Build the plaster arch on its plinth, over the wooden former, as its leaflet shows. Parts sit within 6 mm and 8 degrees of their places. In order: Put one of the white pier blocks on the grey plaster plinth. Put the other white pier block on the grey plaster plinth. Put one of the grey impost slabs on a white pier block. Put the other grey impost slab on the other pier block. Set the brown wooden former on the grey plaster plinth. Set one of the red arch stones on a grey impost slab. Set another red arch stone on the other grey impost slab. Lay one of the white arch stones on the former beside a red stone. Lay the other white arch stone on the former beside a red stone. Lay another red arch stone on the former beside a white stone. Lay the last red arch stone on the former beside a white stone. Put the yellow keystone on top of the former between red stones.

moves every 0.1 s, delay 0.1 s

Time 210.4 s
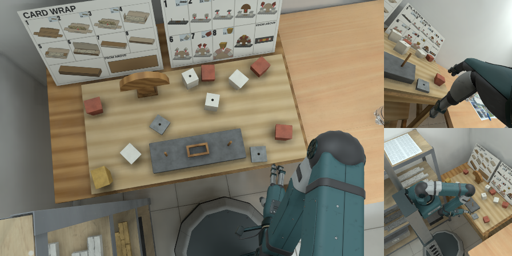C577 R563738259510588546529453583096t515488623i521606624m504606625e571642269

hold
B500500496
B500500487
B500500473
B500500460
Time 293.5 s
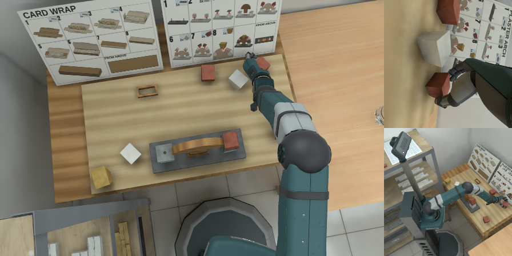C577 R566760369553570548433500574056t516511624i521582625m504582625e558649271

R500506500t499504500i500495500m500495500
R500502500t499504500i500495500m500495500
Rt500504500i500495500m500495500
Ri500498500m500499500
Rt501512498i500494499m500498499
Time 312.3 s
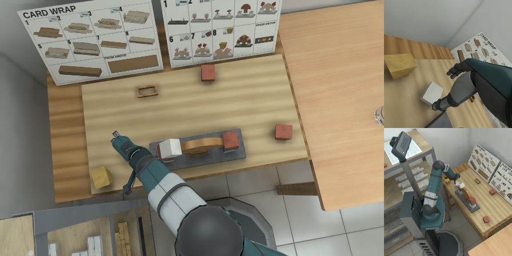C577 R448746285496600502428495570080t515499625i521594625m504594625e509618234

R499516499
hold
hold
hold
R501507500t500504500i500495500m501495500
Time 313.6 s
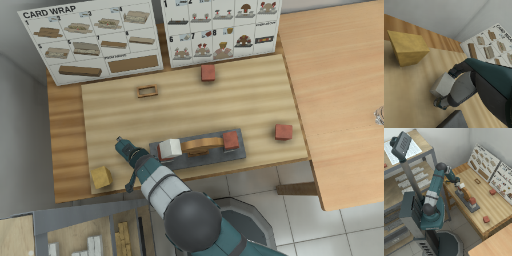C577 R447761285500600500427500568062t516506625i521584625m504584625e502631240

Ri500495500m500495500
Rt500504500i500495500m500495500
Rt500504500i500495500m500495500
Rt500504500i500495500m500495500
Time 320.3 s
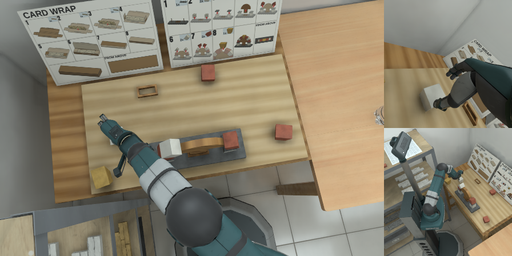C577 R434748301484597519428475565071t515504624i521590625m504590625e502632241

R499499495523476483500
R499501494524476483500
R499502494524477483500
R500504494523478483500
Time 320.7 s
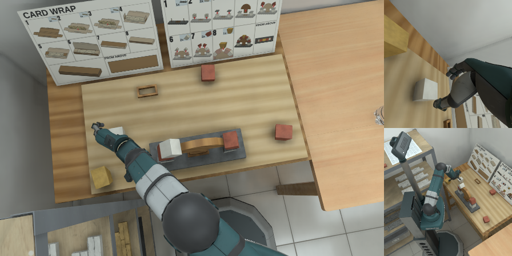C577 R434747300495588548405481526071t515504624i521590625m504590625e501631239

R501506495520481485500
R501509497514487490500
R500510498508493495500
R500507499504497498500
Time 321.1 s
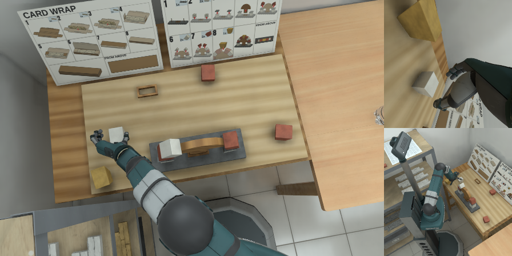C577 R434749299496571570400498496071t515504624i521590625m504590625e499633238

R500503499501499499500
hold
R500499500
R501501500t500506500i500495500m500495500
R501508500
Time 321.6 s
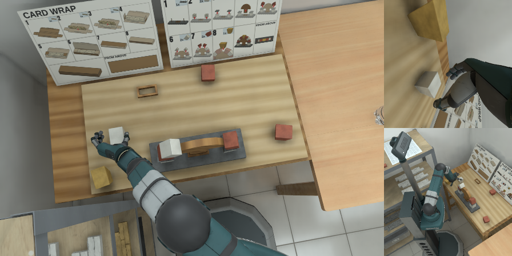C577 R434751299495569572400500493071t515504624i521590625m504590625e498635238

R500517500t500506500i500495500m500495500
R500521500501500500500t500505500i500495500m500495500
R500521500t500505500i500495500m500495500
R501517500i500495500m500495500
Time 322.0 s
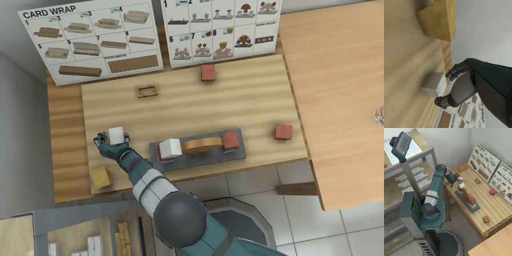C577 R434757299495569572400500493059t515510624i521584625m504585625e496639240

R500511500500500500500t500504500i500495500m500495500
R500505499t500504500i500495500m500495500
R500502499t500504500i500495500m500495500
Rt500499500i500495500m501500500
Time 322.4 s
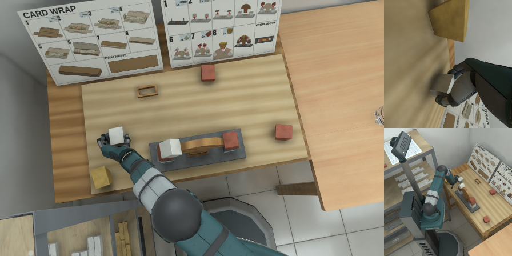C577 R434762299495569573400500493049t515514624i521578625m504579625e495644241

Rt500504500i500498500m500499500
Rt501513499i500493499m500496499
Rt502522496i500489497m500493498
Rt502522496i500488497m500493498
Rt502522495i500486497m500491498
Rt502521496
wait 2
R501483500499502502500
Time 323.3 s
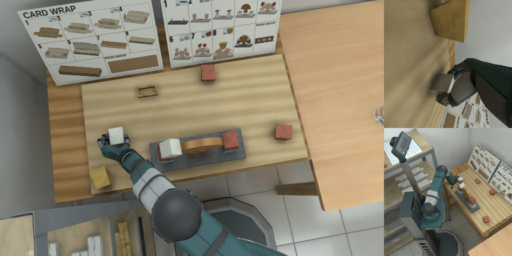C577 R434762299495569573400500493045t515516624i521575625m504577625e495644241

R504464501498504504500
R515450505496508507500
R526446508494511510500
R536449512493515512500
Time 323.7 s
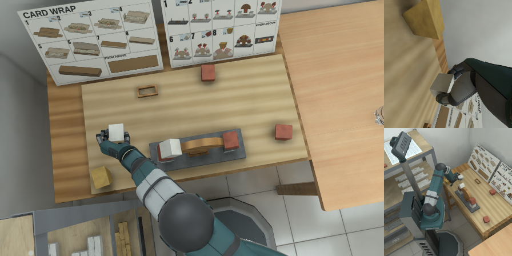C577 R438747300495572570400492501045t516516624i522575625m504577625e499633239

R542454514491517512500
R547460515490518512500
R551463513490519512500
R554468510489519512500
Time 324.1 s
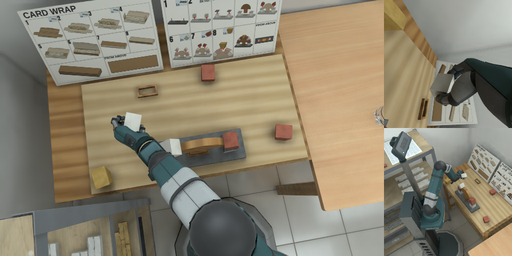C577 R458727305498581559408475531045t516516624i522575625m504577625e516613235

R555471506487520511500
R556474501485520510500
R557477497484521509500
R558480494483521508500
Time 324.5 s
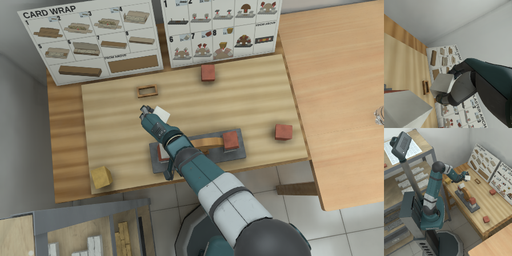C577 R481716304499591541426472561045t516516624i522575625m504577625e531601228

R557483492483522507500
R557486490482522506500
R557489489482523505500
R557492488482523504500
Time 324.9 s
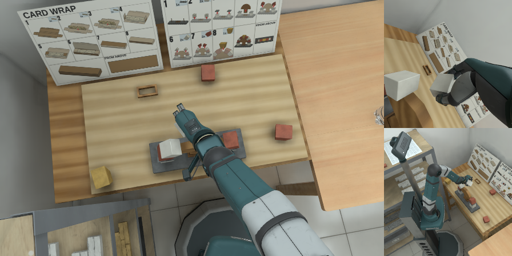C577 R501711300499598520448483584045t516516624i522575625m504577625e541594220

R556498488483523504500
R553510489484522503500t500522496i499486498
R547521492486520503500
R531527496490514502500
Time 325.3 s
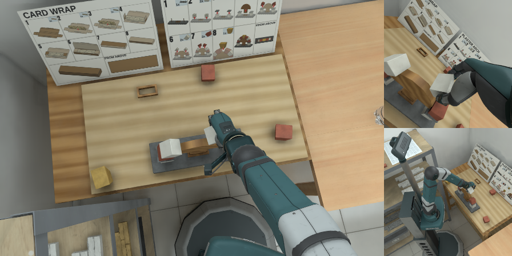C577 R522713293496600497479502598045t515516624i521575625m504577625e549591214

R516526500494508501500
R508517501
hold
hold
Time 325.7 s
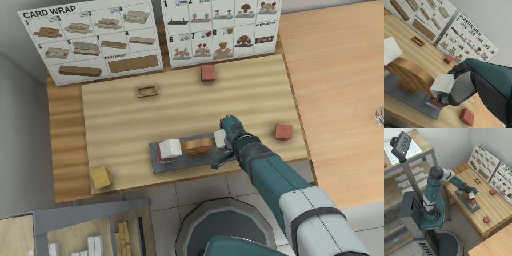C577 R528721293494599490489509599045t515516624i521575625m504577625e549594221

hold
hold
hold
R501505500
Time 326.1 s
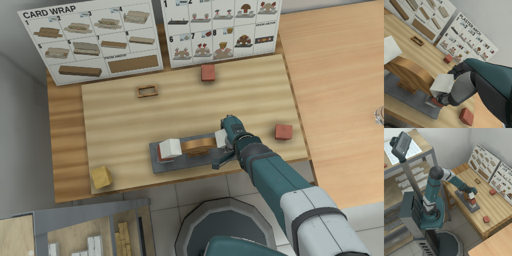C577 R528721293494599490489509599045t515516624i521575625m504577625e549594221

R502509501501501500500
R502510501
R502507500
R501505500
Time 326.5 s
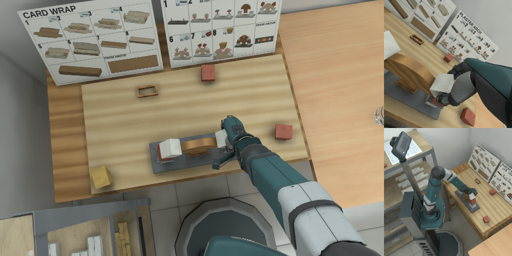C577 R529725293493599491490509599045t515516624i521575625m504577625e549595224

R501503500
hold
R500500500
hold
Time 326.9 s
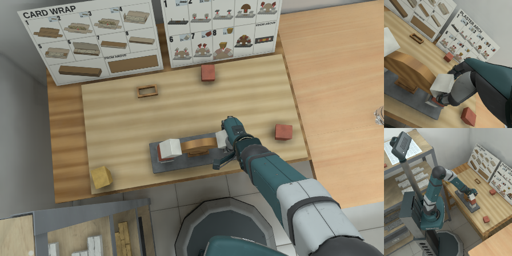C577 R529726293494599491490509599045t515516624i521575625m504577625e549596226

R500500500
Rt501517497i500489498m501494499
Rt500506500i500496500m500498500
Rt500499500i500501500m500501500
Rt500497500i500503500m500503500
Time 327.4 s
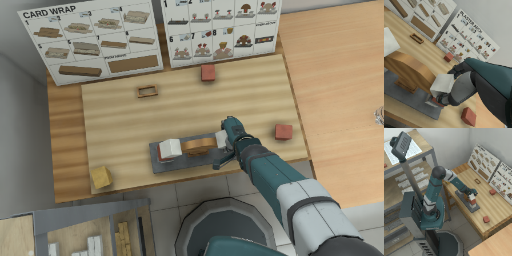C577 R529726293494599491490509599047t515515625i521576626m504578626e549596226

Rt500495500i500505500m500505500
Rt500492500i500510500m500509500
Rt500494500i500508500m500506500
Rt500497500i500505500
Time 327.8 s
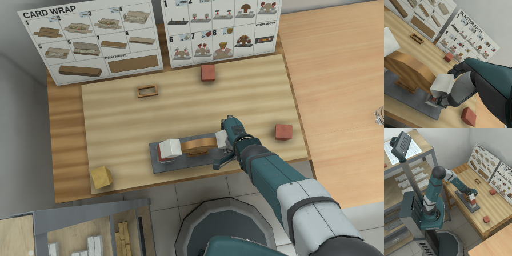C577 R529726293494599491490508599060t515509625i521583626m504585626e549596226

Ri500501500
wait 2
R500483500t500493500i500507500m500507500
R499466504
R496459519501501501500
